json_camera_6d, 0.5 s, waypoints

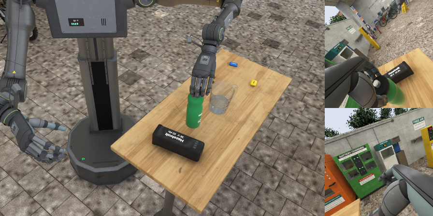R -339 105 919, 84 30 46, 22 59 -78, 99, tips 18 -2 148, 25 114 150, 5 115 149, -15 115 145, -34 117 126. L 151 -82 1204, -2 78 63, 34 -58 74, 53, tips 18 -22 148, 26 -94 149, 5 -92 149, -15 -85 145, -33 -87 130. Camera 1042, 6 -70 -71
{"right": {"position": [-0.339, 0.105, 0.919], "rotation": [0.502, -0.754, -0.423, 0.222, 0.585, -0.780], "gripper": 0.099, "thumb": [0.018, -0.002, 0.148], "index": [0.025, 0.114, 0.150], "middle": [0.005, 0.115, 0.149], "ring": [-0.015, 0.115, 0.145], "little": [-0.034, 0.117, 0.126]}, "left": {"position": [0.151, -0.082, 1.204], "rotation": [-0.939, -0.228, 0.257, 0.343, -0.583, 0.736], "gripper": 0.053, "thumb": [0.018, -0.022, 0.148], "index": [0.026, -0.094, 0.149], "middle": [0.005, -0.092, 0.149], "ring": [-0.015, -0.085, 0.145], "little": [-0.033, -0.087, 0.130]}}

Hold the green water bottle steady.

{"right": {"position": [-0.338, 0.106, 0.919], "rotation": [0.503, -0.754, -0.423, 0.222, 0.586, -0.779], "gripper": 0.098, "thumb": [0.018, -0.002, 0.148], "index": [0.025, 0.113, 0.149], "middle": [0.005, 0.114, 0.149], "ring": [-0.015, 0.114, 0.145], "little": [-0.033, 0.116, 0.127]}, "left": {"position": [0.099, -0.072, 1.081], "rotation": [-0.968, -0.016, 0.251, 0.244, -0.305, 0.921], "gripper": 0.038, "thumb": [0.022, -0.069, 0.132], "index": [0.024, -0.064, 0.142], "middle": [0.005, -0.075, 0.144], "ring": [-0.015, -0.085, 0.145], "little": [-0.033, -0.087, 0.130]}}
